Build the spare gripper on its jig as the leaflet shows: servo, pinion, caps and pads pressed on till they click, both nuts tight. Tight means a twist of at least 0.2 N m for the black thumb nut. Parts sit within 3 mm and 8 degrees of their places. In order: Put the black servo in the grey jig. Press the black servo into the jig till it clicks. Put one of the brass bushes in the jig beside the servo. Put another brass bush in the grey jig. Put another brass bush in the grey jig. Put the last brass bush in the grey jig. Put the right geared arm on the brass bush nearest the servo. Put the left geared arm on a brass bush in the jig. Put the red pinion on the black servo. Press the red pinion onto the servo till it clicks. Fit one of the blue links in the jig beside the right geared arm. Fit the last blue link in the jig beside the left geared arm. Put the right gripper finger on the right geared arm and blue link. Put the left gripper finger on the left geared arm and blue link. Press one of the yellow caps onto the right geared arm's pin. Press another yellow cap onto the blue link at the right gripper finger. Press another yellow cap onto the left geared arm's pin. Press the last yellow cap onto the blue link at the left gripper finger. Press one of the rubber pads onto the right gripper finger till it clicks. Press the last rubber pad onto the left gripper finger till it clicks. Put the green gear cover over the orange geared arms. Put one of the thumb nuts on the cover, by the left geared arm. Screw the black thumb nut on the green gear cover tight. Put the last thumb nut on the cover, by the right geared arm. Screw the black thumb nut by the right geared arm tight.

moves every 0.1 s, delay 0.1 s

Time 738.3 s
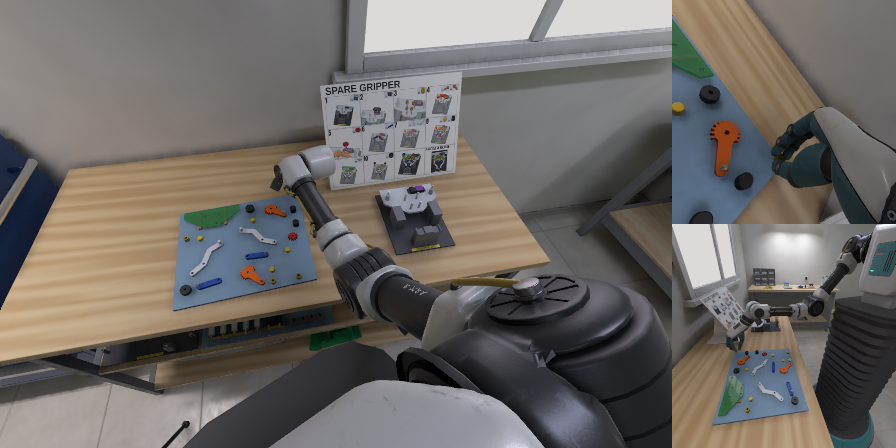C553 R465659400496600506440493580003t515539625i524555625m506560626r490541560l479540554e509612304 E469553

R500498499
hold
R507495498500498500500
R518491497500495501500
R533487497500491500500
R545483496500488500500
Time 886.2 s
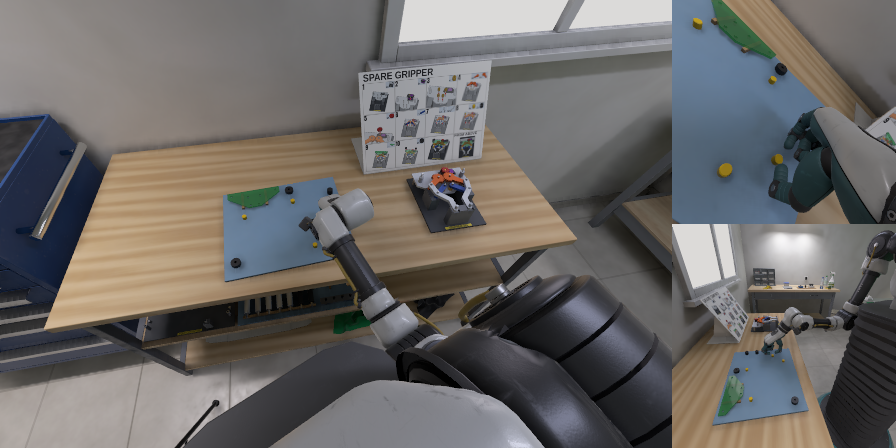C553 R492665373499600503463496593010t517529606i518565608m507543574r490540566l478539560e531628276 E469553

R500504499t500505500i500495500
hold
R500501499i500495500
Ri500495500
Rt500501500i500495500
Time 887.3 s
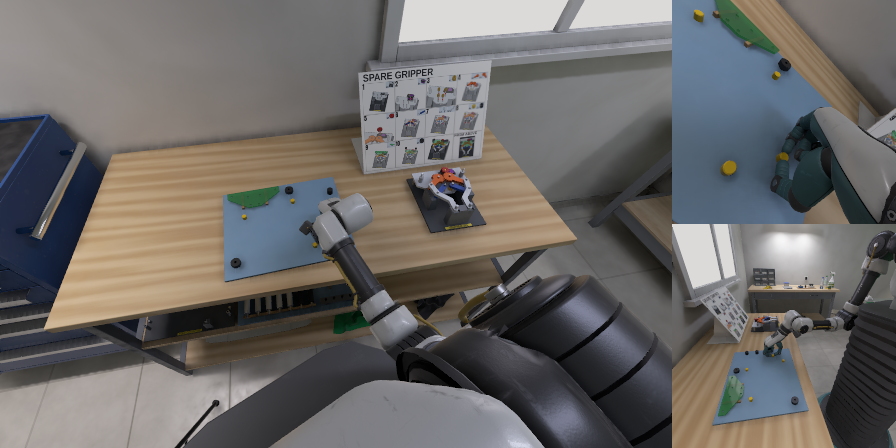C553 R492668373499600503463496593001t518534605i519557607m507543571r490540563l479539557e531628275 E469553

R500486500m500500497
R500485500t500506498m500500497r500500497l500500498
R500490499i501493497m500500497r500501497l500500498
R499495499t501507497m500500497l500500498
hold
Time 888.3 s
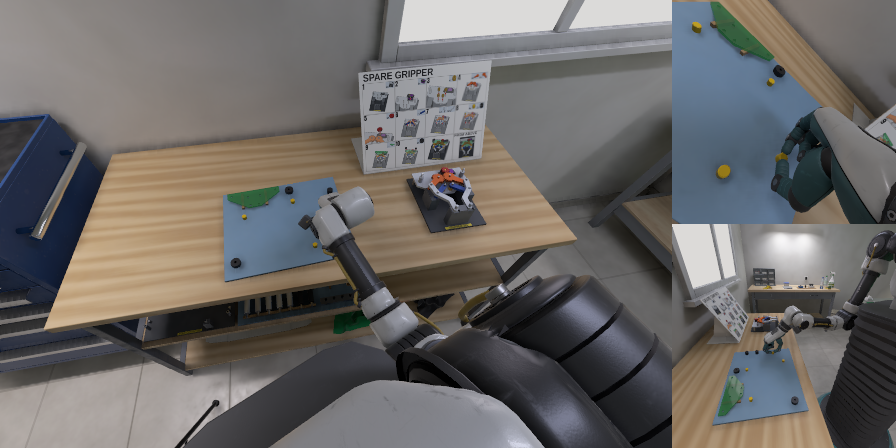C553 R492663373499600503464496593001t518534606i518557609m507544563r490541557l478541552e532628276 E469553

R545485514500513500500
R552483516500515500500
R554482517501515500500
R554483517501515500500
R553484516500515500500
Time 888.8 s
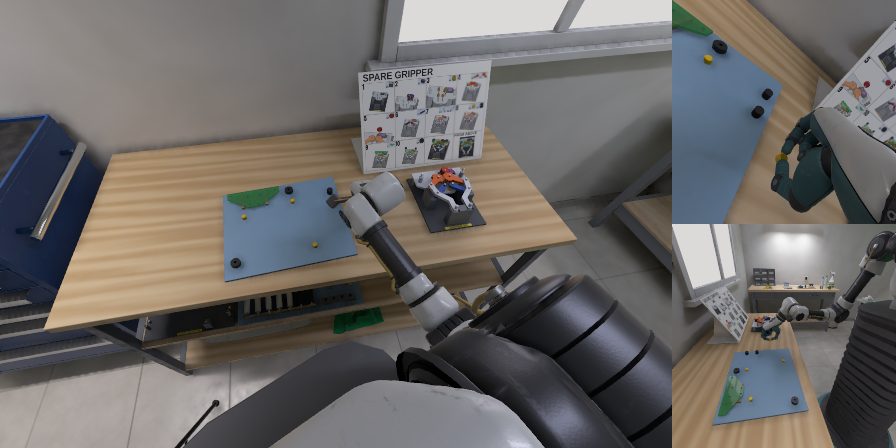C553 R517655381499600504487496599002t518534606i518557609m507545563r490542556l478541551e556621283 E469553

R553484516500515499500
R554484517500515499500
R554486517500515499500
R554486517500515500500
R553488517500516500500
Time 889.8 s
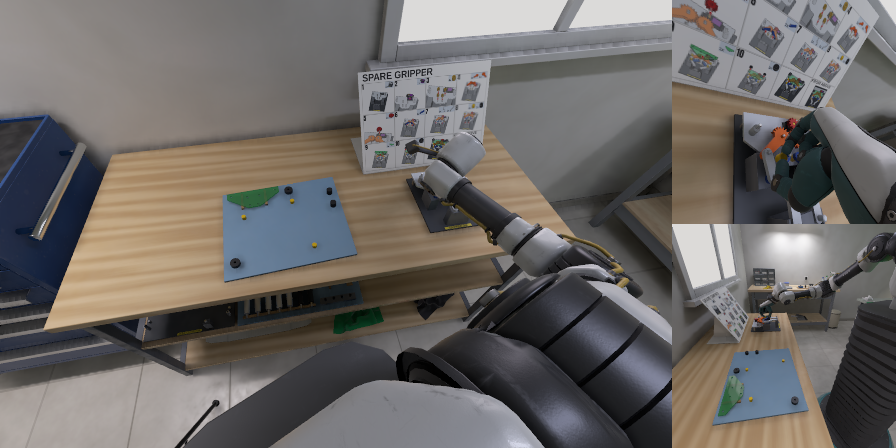C553 R570645397501600503537497593002t518534606i518557609m507545563r490542556l478541551e586596295 E469553

R548505515500514499500
R539508512500512500500
R525508507500507500500
R511504503
R501500500501501499500
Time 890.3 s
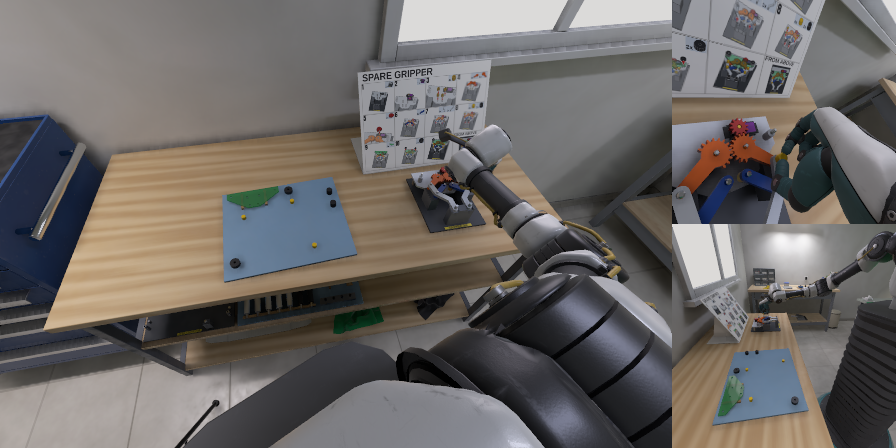C553 R593649405501600503557497582002t518534606i518557609m507545563r490542556l478541551e582595301 E469553

hold
Rt500506498i501493495r499501499
hold
hold
R500499499
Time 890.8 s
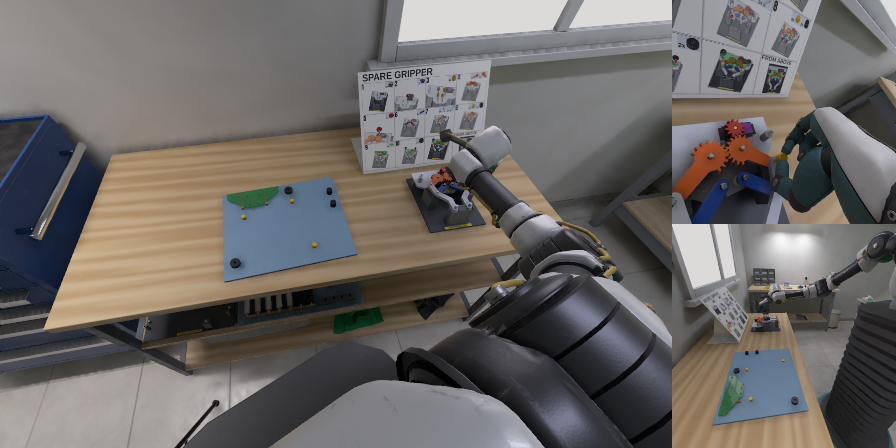C553 R593649405502600504557496582002t517534607i518557608m507545563r490543556l478541551e581595301 E469553

R500500499
R500501499
R500502499
R500503499
R500504499
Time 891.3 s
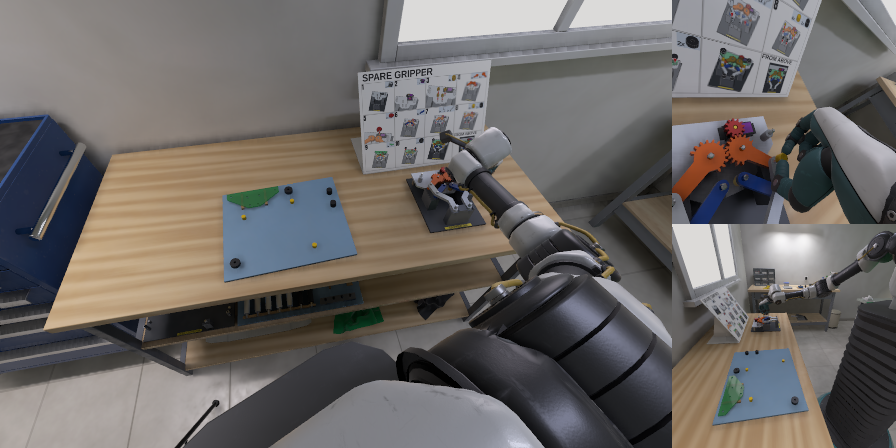C553 R594650405502600504557496582002t517534606i518557608m507545563r490543556l478541551e581596301 E469553

R500504499
R499504499499500499500
R499498499500500500500
hold
R500499499500500500500
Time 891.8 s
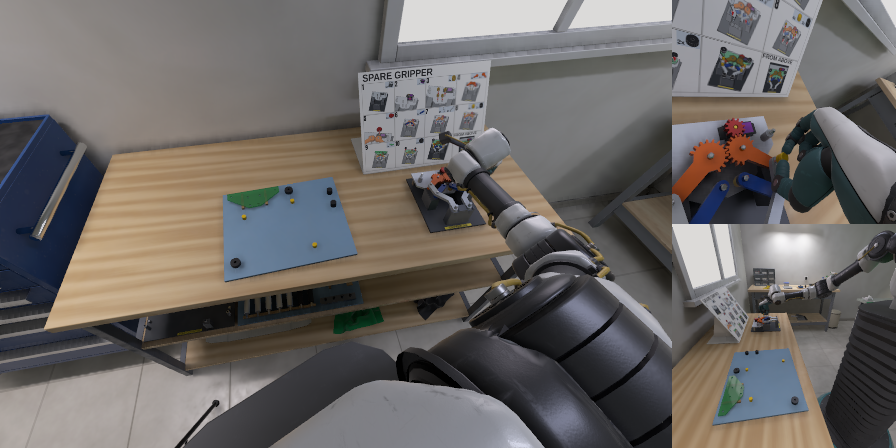C553 R594650406502600504557495582002t517534606i518557608m507545563r490543556l478541551e581596301 E469553

hold
hold
hold
R499497498499500500500
R499496498
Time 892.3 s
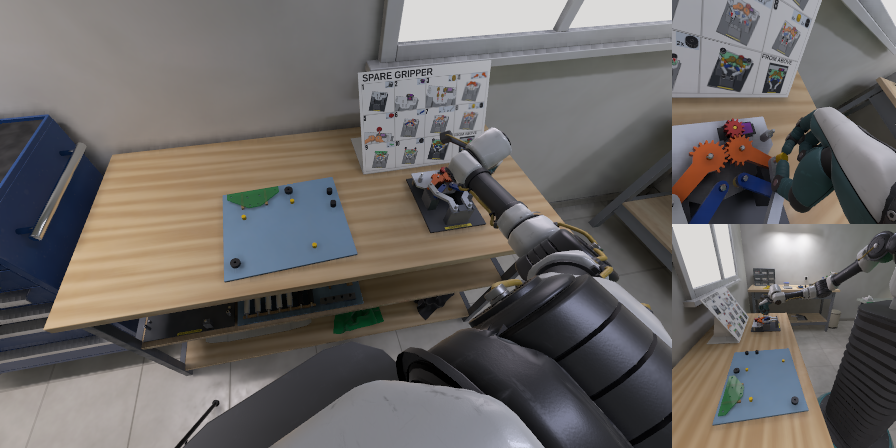C553 R594650405502600504557495582002t517534606i518557608m507545563r490543556l478541551e581596301 E469553

hold
R500496499
hold
R499497499
hold
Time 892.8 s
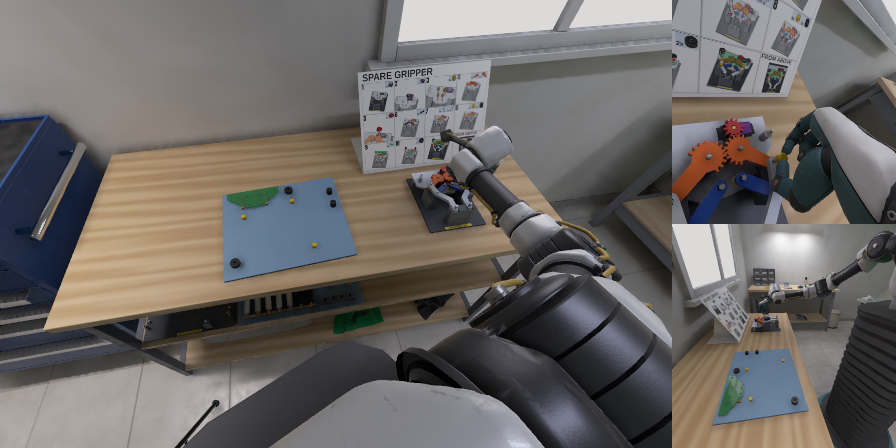C553 R594649405502600503557496582002t517534607i518557608m507545563r490543556l478541551e581595301 E469553

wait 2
R499499499499500500500
R498500499498500500500
R498502499
R499502499
R499503499
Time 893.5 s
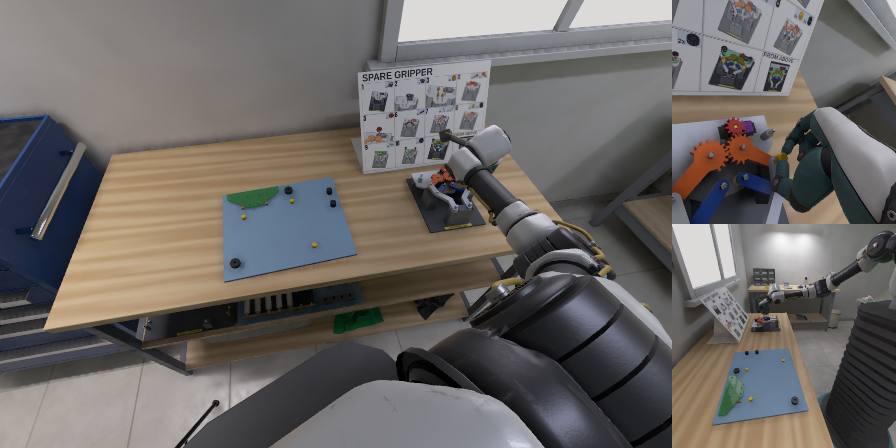C553 R594650405502600502557498582002t517534606i518557608m507545563r490543556l478541551e580596302 E469553

R499504499
R499504498
R499498499
R499498499
hold
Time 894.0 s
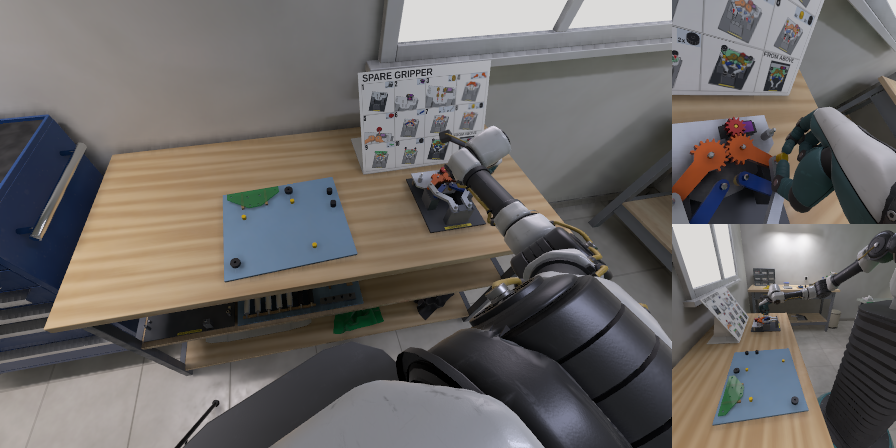C553 R594650405502600502557497582002t517534606i518557607m507545563r490543556l478541551e580596303 E469553

hold
hold
Rt502506498i501493497
R499499498
R499497498
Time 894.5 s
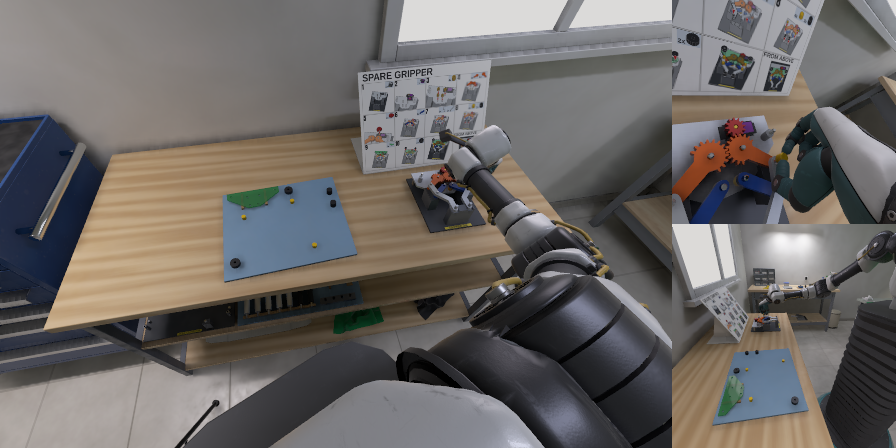C553 R594650405502600502557498582002t517534606i518557608m507545563r490543556l478541551e580596302 E469553

R499495498
hold
hold
hold
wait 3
R499497499
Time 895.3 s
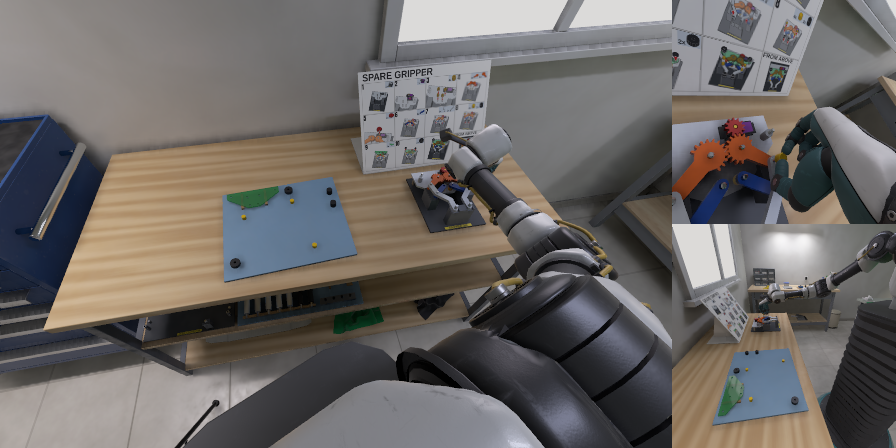C553 R593649405502600501557498582002t518534607i518557608m507545563r490543556l478541551e581595302 E469553

hold
hold
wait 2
R500500499499500499500
R500501500498500499500
R500502500
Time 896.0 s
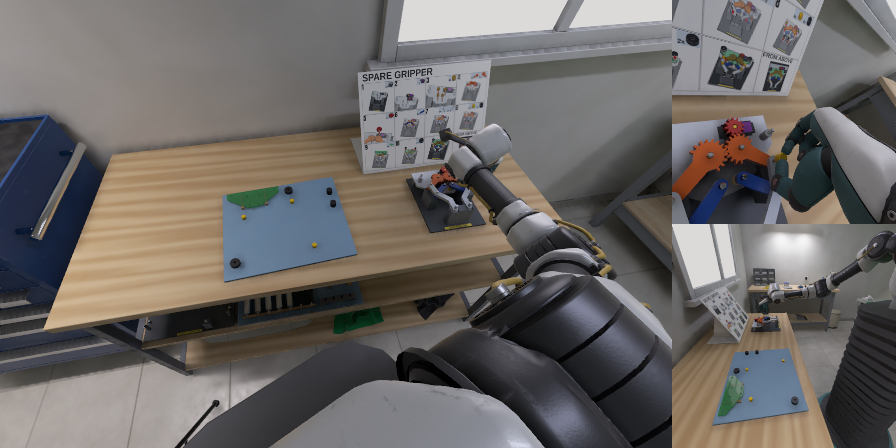C553 R594650405503600500557498582002t518534607i518557608m507545563r490543556l478541551e579596303 E469553

R499503499
R499504498
R499505498
R499498499
hold
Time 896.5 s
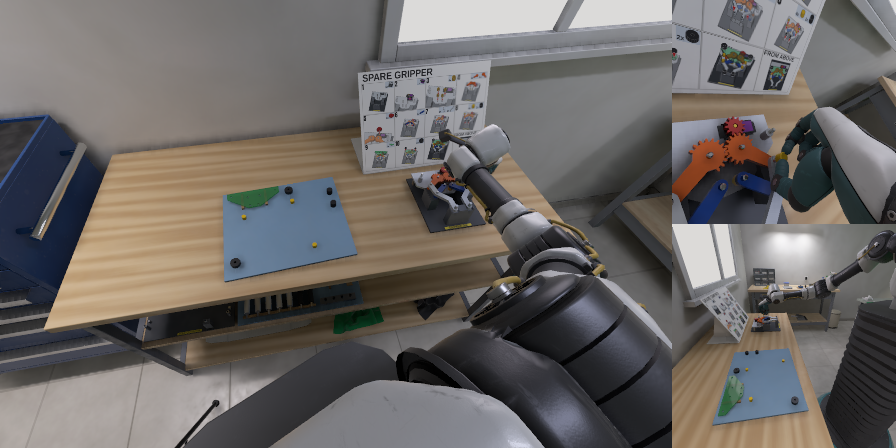C553 R594650405503600500557499582002t518534606i518557608m507545563r490543556l478541551e579596304 E469553

hold
hold
hold
hold
R499498498
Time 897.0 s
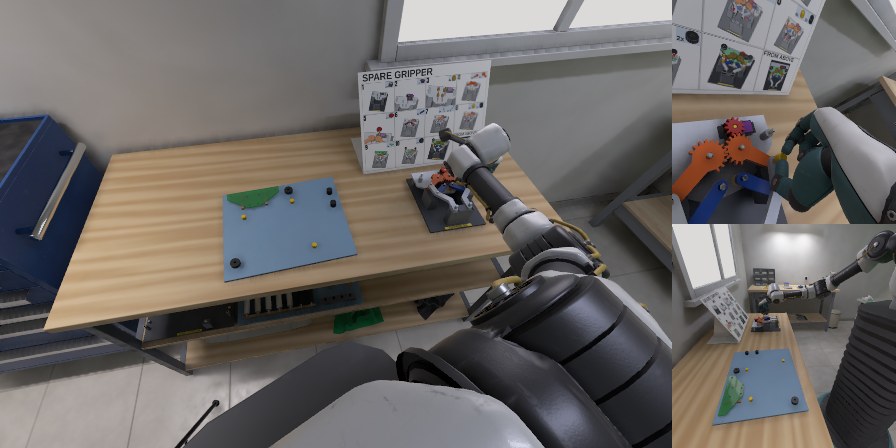C553 R594650405503600500557499582002t518534606i518557608m507545563r490543556l478541551e579596303 E469553

R499496498
hold
hold
hold
R499494499501500500500
R500491499502500500500
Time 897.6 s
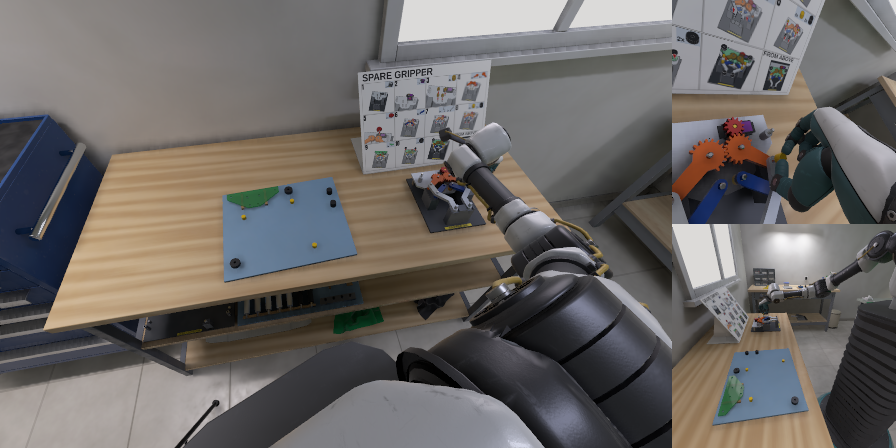C553 R594649405503600500557499582002t518534607i518557608m507545563r490543556l478541551e580595303 E469553

R500488499503500500500
R500489499503500501500
R499492499
hold
hold
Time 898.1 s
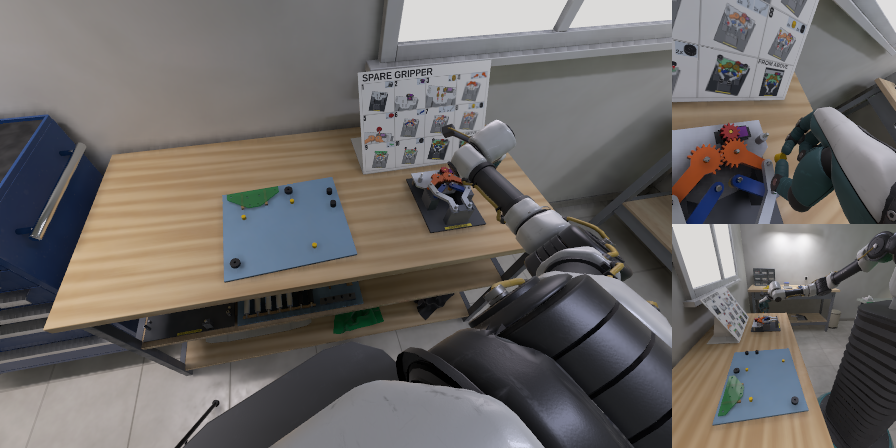C553 R594646405502600504557496582002t518534607i518557608m507545563r490543556l478541551e583593301 E469553

hold
hold
R486498494500496500500
R471497490500491500500
R457496485500485499500
R448495482500482500500
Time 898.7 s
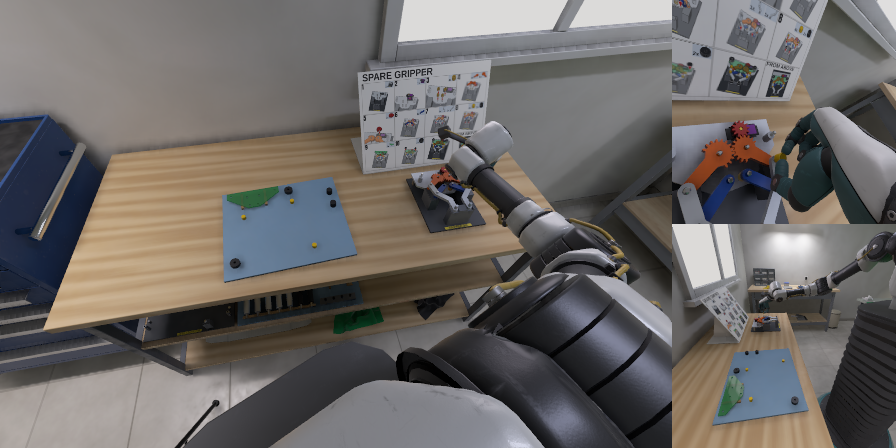C553 R589646403502600504553496585002t518534607i518557608m507545563r490543556l478541551e585593299 E469553

R444496481500480500500
R443498481500480500500
R443502481500480500500
R443506481500480501500
R443508482500480501500
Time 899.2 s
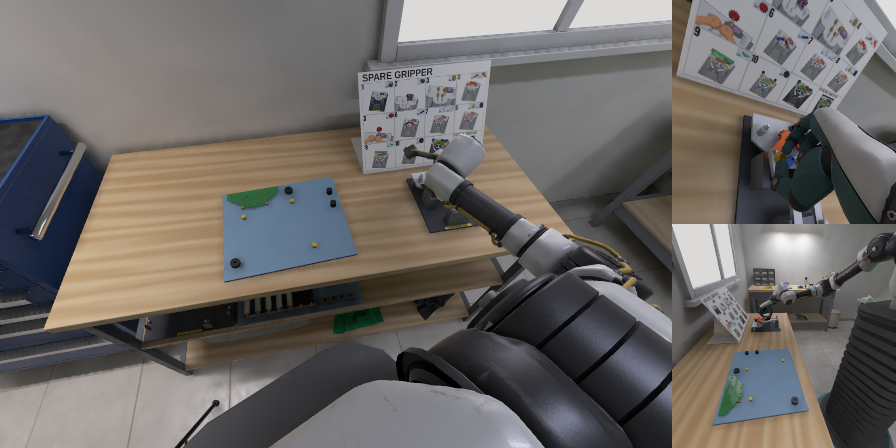C553 R559645394502600505518495598002t518534607i518557608m507545563r490543556l478541551e585599292 E469553

R444509483500481501500
R444510482500481500500
R444511482500481500500
R445511482500481500500
R445512482499480500500
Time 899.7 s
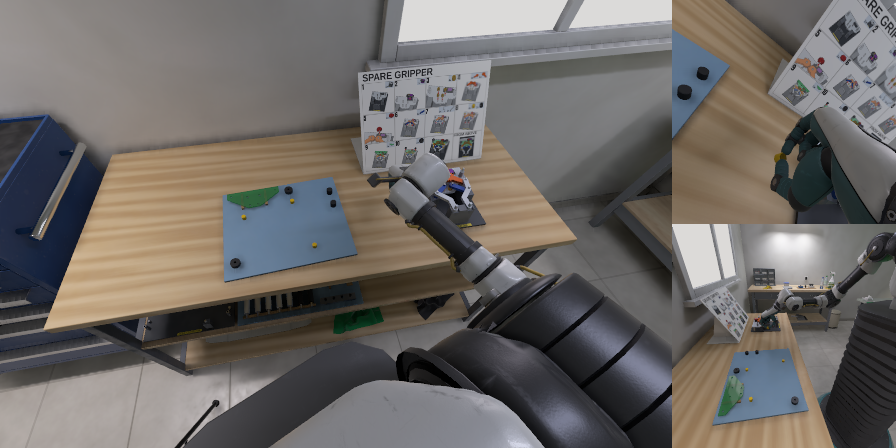C553 R534651386500600505488495599002t518534607i518557608m507545563r490543556l478541551e572612287 E469553

R445513482500480500500
R445513483500481501500
R445514482500481501500
R447514482500482500500
R454513484500484500500
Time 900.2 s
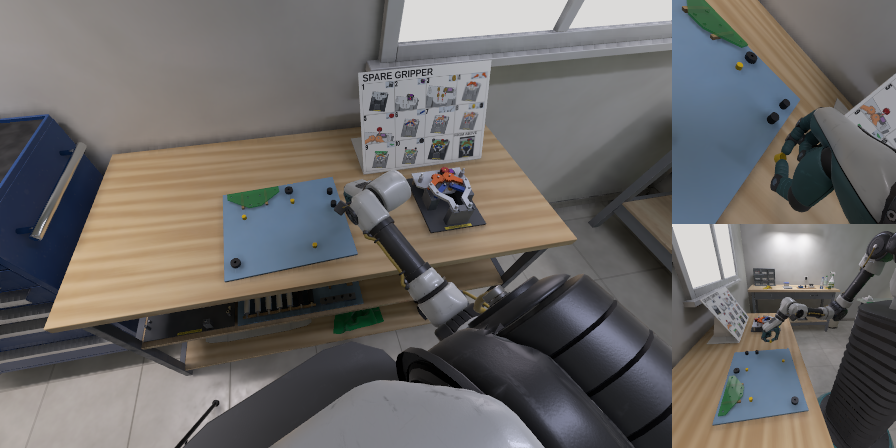C553 R506658378498600504456496590002t518534607i518557608m507545563r490543556l478541551e550624282 E469553

R465510488500487500500
R480504493
hold
R499498499
hold
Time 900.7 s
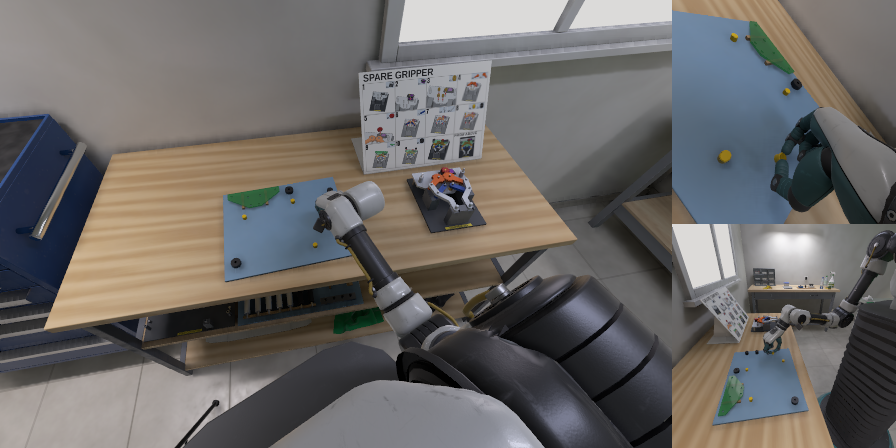C553 R491662373498600504440496580002t518534607i518557608m507545563r490543556l478541551e537626279 E469553

hold
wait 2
R499500500
hold
hold
R500498499
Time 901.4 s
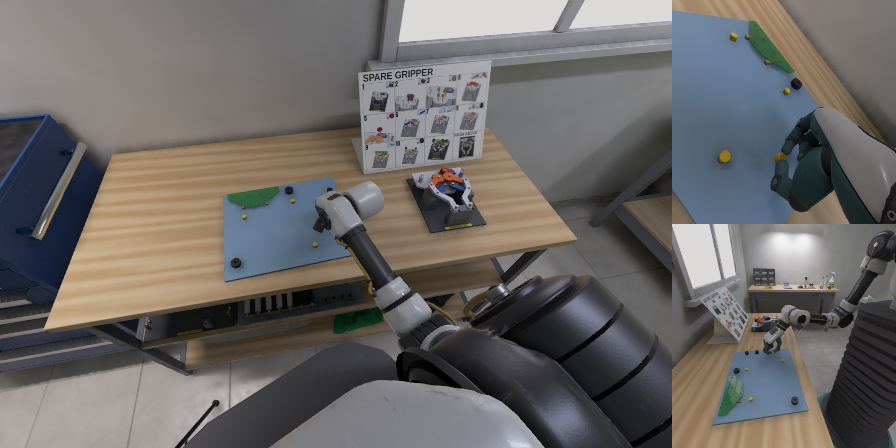C553 R491663373498600504441496580002t518534607i518557608m507545563r490543556l478541551e537626280 E469553

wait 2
R499500499
R499502499t500506497
R499503499
R500503499
R500504499
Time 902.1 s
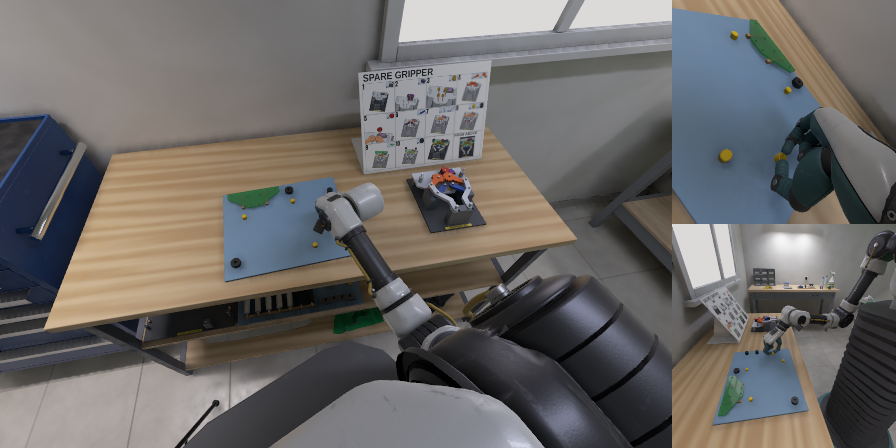C553 R491664373498600504441495580002t518534607i518557608m507545563r490543556l478541551e537627279 E469553

R500504499
R499504499
R499504499
R499504499
R499504499
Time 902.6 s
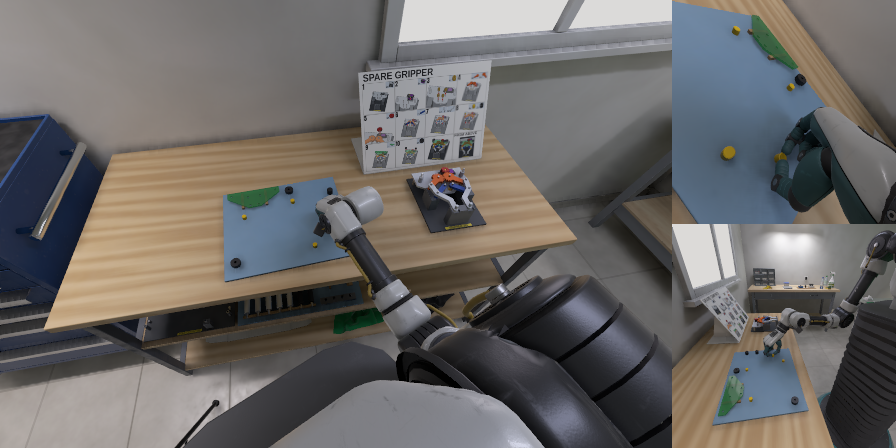C553 R491667373498600504441495580002t518534607i518557608m507545563r490543556l478541551e537627279 E469553

R500503499
R500501499
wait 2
Rt500503499i501496498
Rt500501500i500499500
Rt500498500i500502500
Rt500495502i499504500
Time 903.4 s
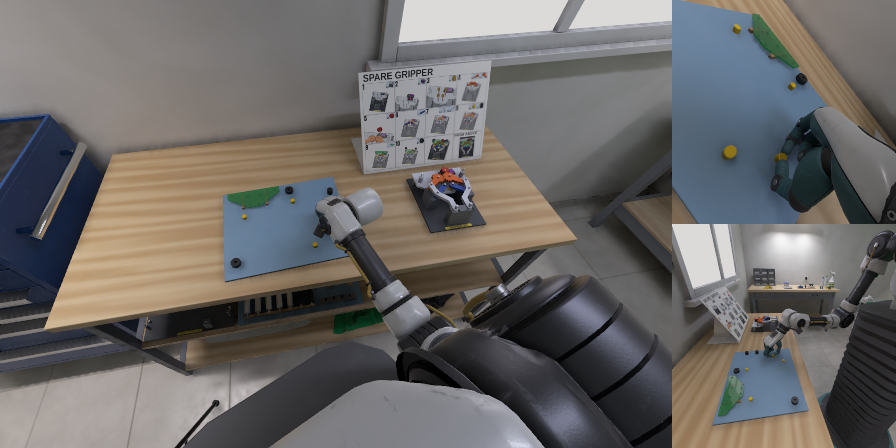C553 R491667373497600504441495580002t518534606i518557608m507545563r490543556l478541551e537627279 E469553

Rt500493501i499509499m500499503r500499502l500499501
Rt500493501m500499506r501497503l501497503
Rt500499499i500504500r500498506l501498505
Rm500500506r500499504l501499503
Rm499500505l500500502
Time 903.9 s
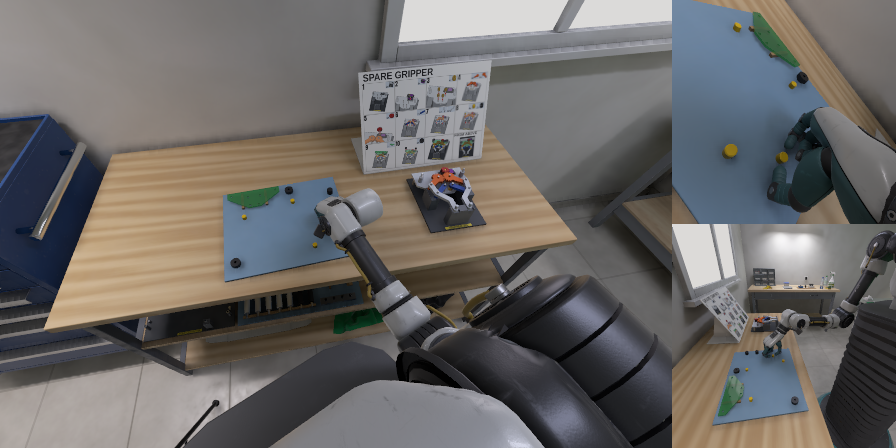C553 R491668373498600504441496580013t518527607i518566608m507544568r490540560l479539555e537627279 E469553

Rm499500505r500500502l500500502
R499496500
R499491500r500500502l501500502
R500487500r500500502l501500502
R500486499r500500502
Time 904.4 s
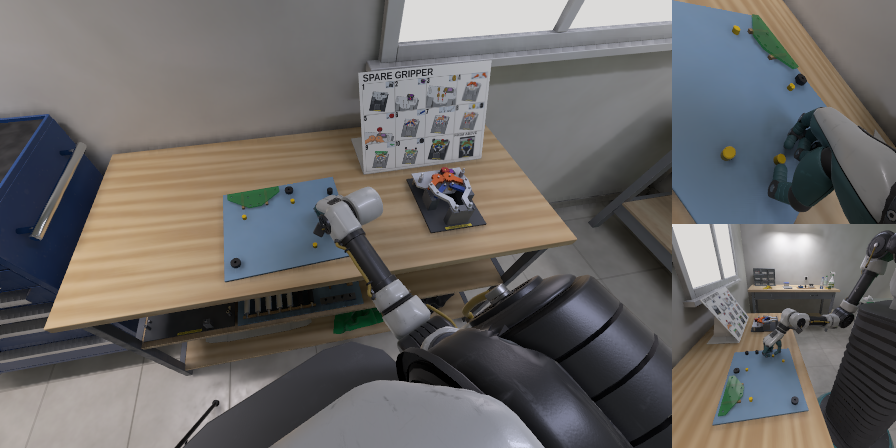C553 R491665373498600504441496580011t518528607i518565608m506544574r490540564l479539558e537627279 E469553

R500487499r500500502
R499487499l500500501
R499489499r500500501
hold
hold
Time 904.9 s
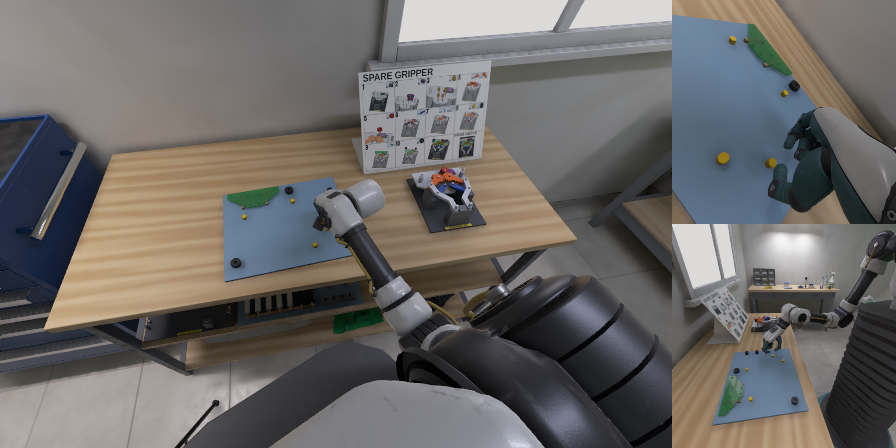C553 R491661373498600504441495580011t518528607i518565608m506544574r490540566l479539559e537626280 E469553

hold
R500499499500506500500
R499500499500514500500
R498501498500518500500
R498501497500517500500
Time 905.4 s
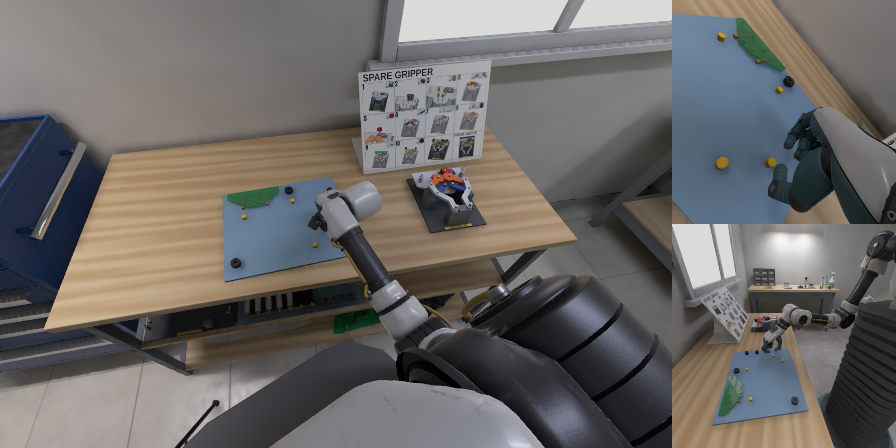C553 R491661373498600504453495588011t518528607i518565608m506544574r490540566l479539560e533627277 E469553

R499500498500511500500
hold
hold
hold
R500505499
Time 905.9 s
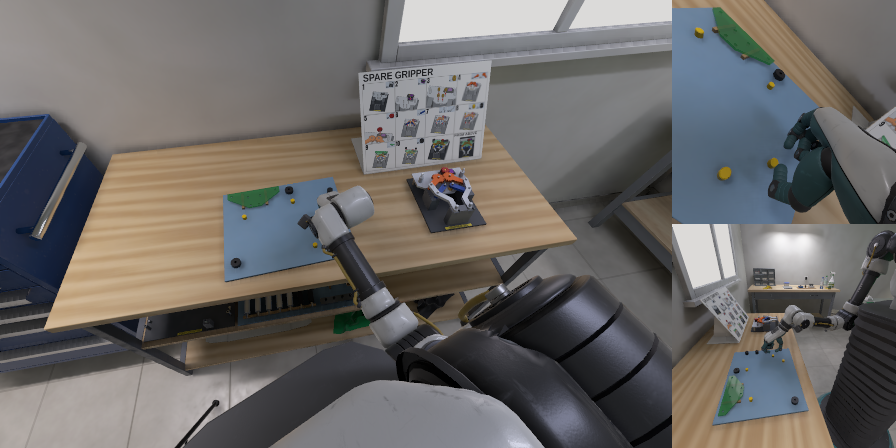C553 R491662373498600504462496593011t518528607i518565608m506544574r490540566l479539560e531628276 E469553

R500511499
R500513499500501500500
R499510499
R499506499
R500504499t500505500i500495500
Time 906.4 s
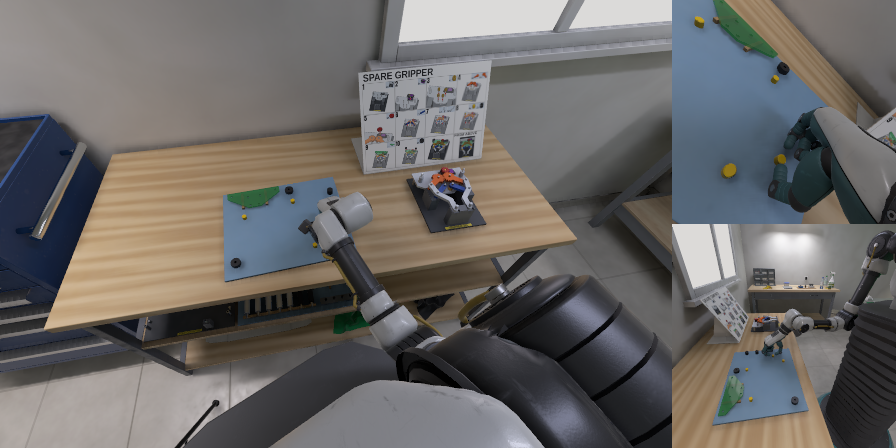C553 R491667373498600504463496593011t518528607i518565608m506544574r490540566l479539560e531628275 E469553

R500502499
Ri500495500
R499500499i501495500
Rt500501500i501495500
Rt500502500i501494500
